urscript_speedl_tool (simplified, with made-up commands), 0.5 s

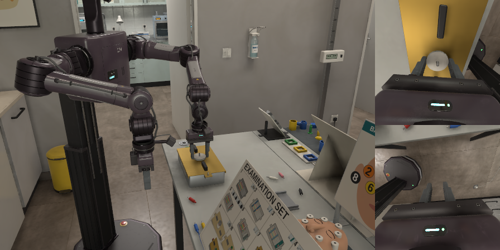R -147 546 849, 0 100 0, 19 0 -98, 28. L 37 630 1189, -1 100 0, -98 0 -21, 55. Base. Camera 709, -1 38 93, 100 3 0

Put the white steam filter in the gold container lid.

right: speedl(in_tool([0.000, 0.000, 0.000, 0.00, 0.00, 0.00]), a=5)
right: rq_move(191)
left: speedl(in_tool([0.000, 0.001, 0.017, 0.00, 0.00, 0.00]), a=5)
left: rq_move(135)
set_base([0.000, 0.000, 0.000])
